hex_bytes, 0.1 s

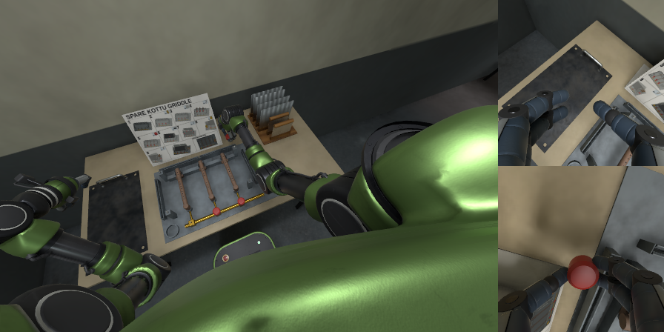R -120 767 614, 0 100 1, 71 1 -71, 25, tips 0 -21 144, 12 22 146, -12 21 146. L -556 514 185, -46 83 31, 48 -6 88, 30, tips 0 24 145, 12 -23 147, -12 -23 147. Base. Camera 845, 0 88 48, 100 0 0

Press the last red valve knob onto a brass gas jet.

6C687C78C7FB7ED72FEB4800800800800800800800800800800800800800800800C3E800800800800800800800800800800800800
